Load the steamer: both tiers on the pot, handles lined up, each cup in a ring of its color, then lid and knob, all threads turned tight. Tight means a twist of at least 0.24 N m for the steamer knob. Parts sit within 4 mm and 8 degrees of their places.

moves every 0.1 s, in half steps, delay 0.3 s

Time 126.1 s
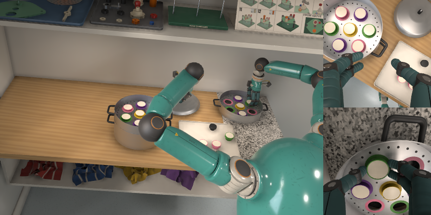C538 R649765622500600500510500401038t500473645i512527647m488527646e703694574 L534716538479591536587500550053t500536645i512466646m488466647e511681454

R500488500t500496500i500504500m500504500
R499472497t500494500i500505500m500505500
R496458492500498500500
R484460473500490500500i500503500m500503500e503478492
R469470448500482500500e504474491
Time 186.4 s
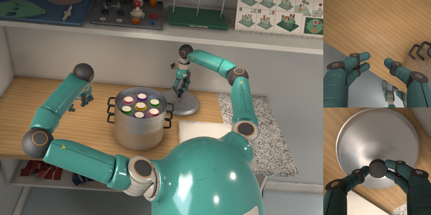C538 R549754617500600500575500566027t500478645i512522646m488522646e605697568 L435716519479591536586500551026t500522646i512479647m488479647e426685429

R500500500501606498500
R500500500502606501500
R500500500502606501500
R500500500501604498500
R500500500501604498500e492486497
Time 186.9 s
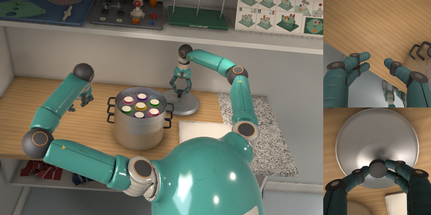C538 R549754617500600500597500475027t500478645i512522646m488522646e604695568 L435716519479591536586500551026t500522646i512479647m488479647e426685429

R500500500500606500500
R500502500502606501500
R502502501501606498500
R500500500501604498500
R500500500500606500500
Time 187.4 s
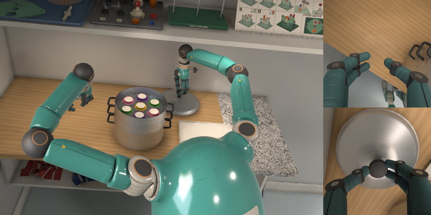C538 R549754617500600500534500406027t500478645i512522646m488522646e603692567 L435716519479591537586500551026t500522646i512479647m488479647e426684429

R500500500502604501500
R500500500503606499500e495486497
R500500500501606498500
R500500500501606498500
R500500500503606499500
